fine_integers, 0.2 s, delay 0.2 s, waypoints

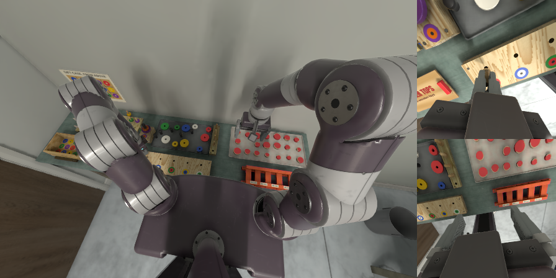R 345 -105 319, 0 0 -100, 0 -100 0, 94. L 288 415 91, 0 -1 -100, -58 -81 1, 9. Base. Camera 6 11 874, 47 7 -88, 16 -99 0
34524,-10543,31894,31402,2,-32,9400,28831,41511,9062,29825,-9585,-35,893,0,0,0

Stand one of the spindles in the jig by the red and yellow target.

34454,-10559,31959,31409,1,-16,9400,28373,41844,7662,29830,-9574,-41,0,-5,29,3
